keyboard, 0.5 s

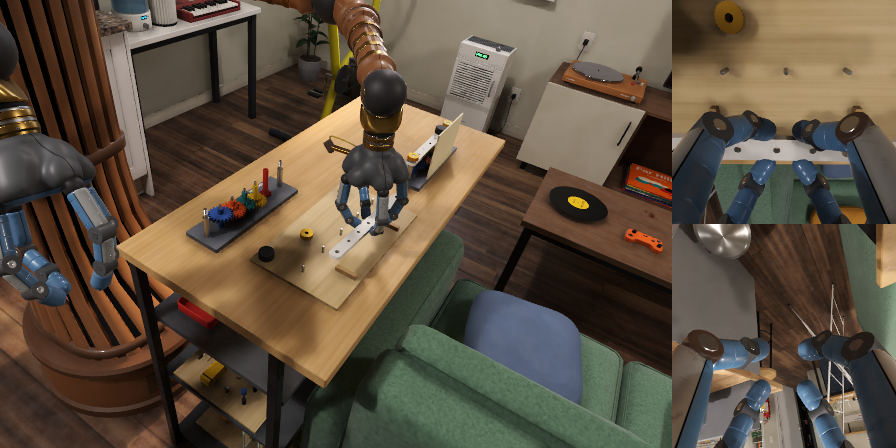R -270 454 397, 38 82 -43, 85 -49 -19, 49, tips 0 -35 179, 34 0 179, 0 34 179, -34 0 179. L 143 616 766, 7 100 -5, -22 6 97, 34, tips 0 26 179, 26 2 178, -2 -28 178, -29 -2 179. Camera 703, 7 64 77, 99 -11 0

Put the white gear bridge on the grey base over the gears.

R> a1 r1 w1 x1 L> a81 r39 w28 k10 q1 l13 x15 ring 0 1 0
